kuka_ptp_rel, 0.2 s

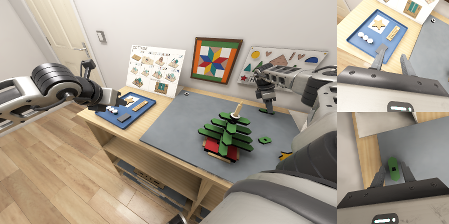R joints 94 81 -110 45 -106 90 112, 245 -756 40, -42 -27 -87, -56 83 0, 44. L joints 85 21 -78 99 -121 65 40, 524 -61 159, 53 -47 -70, -66 -75 0, 44. Torso joints 372. Base. Head -31 39. Camera 113 -44 406, 66 -40 -63, -52 -86 0

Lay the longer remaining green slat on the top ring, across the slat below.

R: PTP_REL {A1 -1.46, A2 -0.35, A3 -0.29, A4 -0.39, A5 1.15, A6 -1.25, A7 0.35}
